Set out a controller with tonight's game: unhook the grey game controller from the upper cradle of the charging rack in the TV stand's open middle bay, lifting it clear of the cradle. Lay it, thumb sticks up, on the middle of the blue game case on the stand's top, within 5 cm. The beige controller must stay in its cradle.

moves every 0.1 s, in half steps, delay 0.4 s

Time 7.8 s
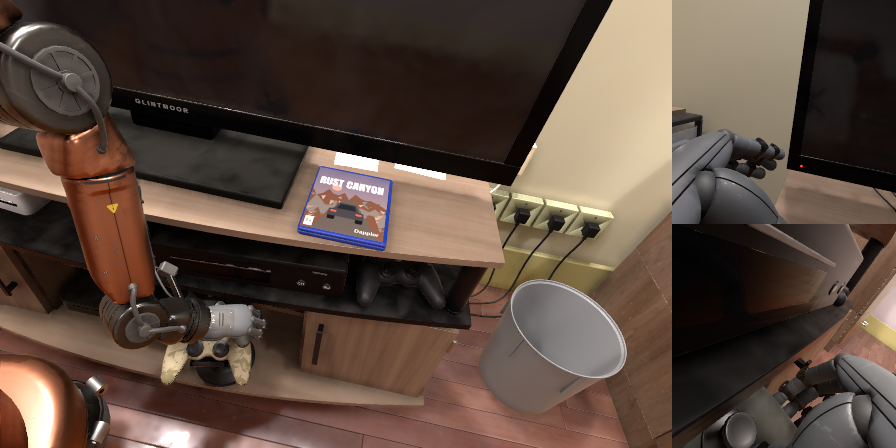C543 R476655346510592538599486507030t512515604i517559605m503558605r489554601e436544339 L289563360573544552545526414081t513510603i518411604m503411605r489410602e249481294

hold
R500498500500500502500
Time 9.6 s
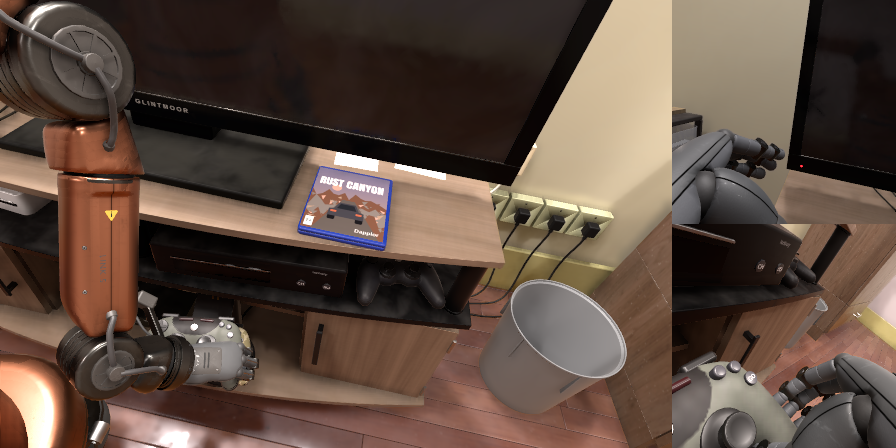C543 R476645323506594533599491509030t512516604i517558605m503558605r489554601e443539339 L289563360573544552545526414081t513510603i518411604m503411605r489410602e249481294

R528402500502498498500e518438533
R528398500500498498500e516432533
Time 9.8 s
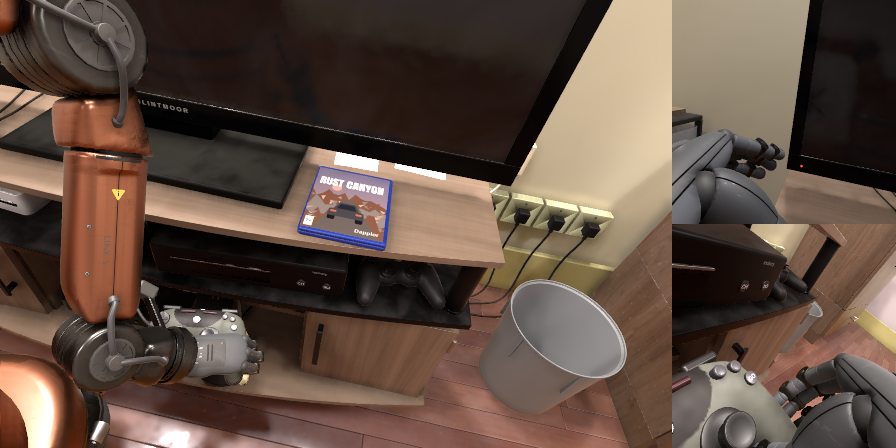C543 R478638323506594533599490510030t513516604i517558605m503558605r489554601e446534342 L289563360573544552545526414081t513510603i518411604m503411605r489410602e249481294

R528396500500498496500e518430525
R530398500t503536486i500480493r500498500 L500498498
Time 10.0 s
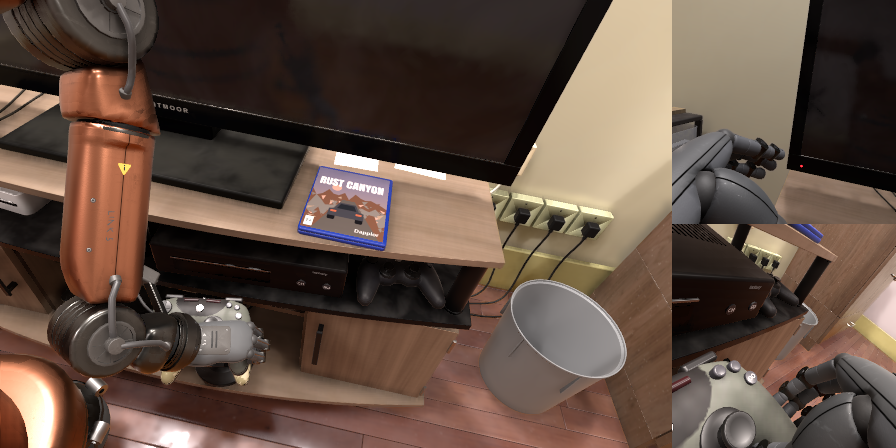C543 R481629323507594533599489510030t513516604i517558605m503558605r489554601e448529346 L289563360573544552545526414081t513510603i518411604m503411605r489410602e249481294

R530398500500498498500
R530398502500496498500
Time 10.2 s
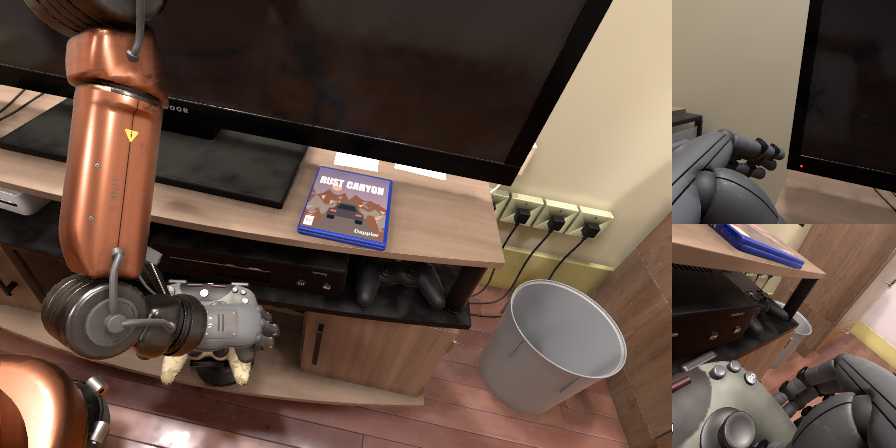C543 R484619323507594534599488511030t513516604i517558605m503558605r489554601e450522349 L289563360573544552545526414081t513510603i518411604m503411605r489410602e249481294

R535404510500498498500e503424518
R545414523498498498500e495424520
